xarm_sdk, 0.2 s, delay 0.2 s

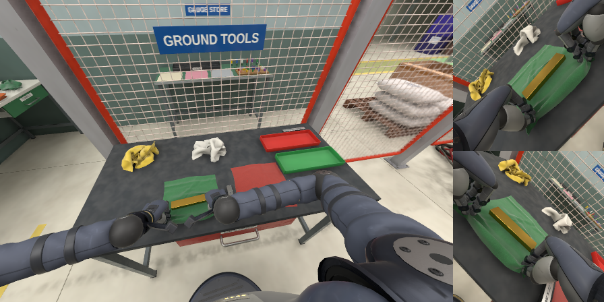R 398 -37 880, -2 0 -100, 99 15 -2, 0, tips 15 40 125, 21 51 126, 6 49 126, -13 47 121, -28 49 109. L 407 145 878, -1 1 -100, -96 28 2, 0, tips 16 -40 125, 21 -51 126, 8 -49 126, -12 -47 122, -28 -49 109. Base. Head -15 45. Camera 129 -21 1479, 68 -18 -71, -26 -97 0
right.set_servo_cartesian([398.3, -37.4, 879.8, -179.0, 0.0, 98.4])
right.set_gripper_position(0)
right.move_thumb(14.6, 39.6, 124.6)
right.move_index(21.1, 50.8, 125.8)
right.move_middle(5.9, 49.5, 126.1)
right.move_ring(-12.5, 46.7, 121.4)
right.move_little(-28.0, 48.6, 108.7)
left.set_servo_cartesian([407.2, 144.6, 877.8, 179.1, 0.2, -106.2])
left.set_gripper_position(0)
left.move_thumb(15.6, -40.0, 125.3)
left.move_index(21.2, -51.2, 125.9)
left.move_middle(7.9, -49.5, 126.4)
left.move_ring(-12.4, -47.3, 121.8)
left.move_little(-28.0, -49.0, 109.2)
base.move(0.0, 0.0, 0.0)
head.move(-14.9, 45.0)

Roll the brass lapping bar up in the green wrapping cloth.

right.set_servo_cartesian([415.4, -39.6, 904.5, -174.8, 0.2, 98.4])
right.move_thumb(19.4, 74.6, 105.9)
right.move_index(19.1, 29.6, 115.7)
right.move_middle(4.9, 37.5, 119.9)
right.move_ring(-12.5, 46.6, 121.4)
right.move_little(-27.9, 48.5, 108.7)
left.set_servo_cartesian([420.2, 143.6, 899.5, 175.3, 0.1, -106.2])
left.move_thumb(19.4, -78.0, 105.5)
left.move_index(19.0, -30.0, 115.8)
left.move_middle(4.8, -37.2, 119.8)
left.move_little(-27.9, -49.0, 109.2)
head.move(-14.8, 45.1)
